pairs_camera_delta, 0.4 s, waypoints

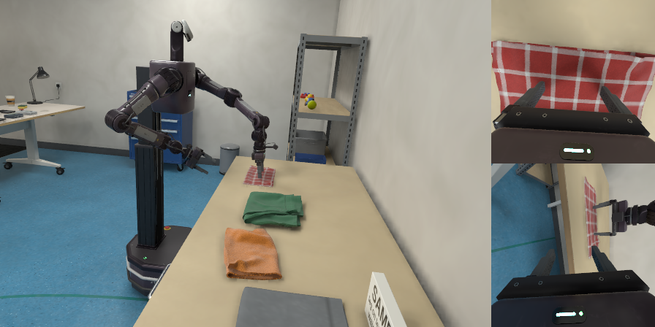R -194 16 1836, 84 49 25, 54 -78 -32, 72. L 85 51 1883, 6 96 28, -14 29 -95, 110. Base. Camera 1417, 6 -95 -29

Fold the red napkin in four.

R: position x=+0 y=+0 z=+0 | L: position x=-2 y=+1 z=+1 rotation rx=-0.2 ry=+2.8 rz=+0.7 | base forward=+0 left=+0 turn_left=+0.0
